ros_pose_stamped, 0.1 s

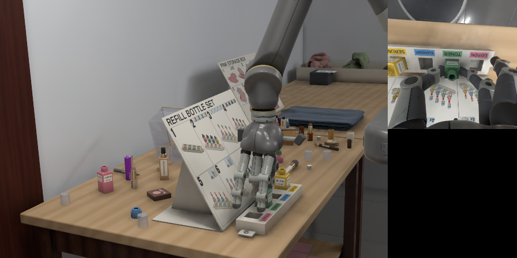R 394 172 68, -1 3 -100, -1 100 3, 27, tips 0 -27 175, 30 94 176, 0 23 178, -30 95 176. Base. Camera -77 1381 543, 47 -85 -24, -88 -47 -3
pose: {position: {x: 0.3936, y: 0.1715, z: 0.0681}, orientation: {x: 0.006, y: -1.000, z: -0.016, w: 0.003}}
gripper: {position: 0.0269}
thumb: {thumb_x: 0.0000, thumb_y: -0.0275, thumb_z: 0.1749}
index: {index_x: 0.0303, index_y: 0.0945, index_z: 0.1759}
middle: {middle_x: 0.0000, middle_y: 0.0227, middle_z: 0.1775}
ring: {ring_x: -0.0303, ring_y: 0.0954, ring_z: 0.1759}
base: {forward: 0.0000, left: 0.0000, turn_left: 0.000}

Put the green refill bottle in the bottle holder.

pose: {position: {x: 0.3936, y: 0.1716, z: 0.0630}, orientation: {x: 0.006, y: -1.000, z: -0.015, w: 0.002}}
gripper: {position: 0.0119}
thumb: {thumb_x: 0.0000, thumb_y: -0.0004, thumb_z: 0.1635}
index: {index_x: 0.0303, index_y: 0.0954, index_z: 0.1757}
middle: {middle_x: 0.0000, middle_y: -0.0185, middle_z: 0.1565}
ring: {ring_x: -0.0303, ring_y: 0.0950, ring_z: 0.1761}
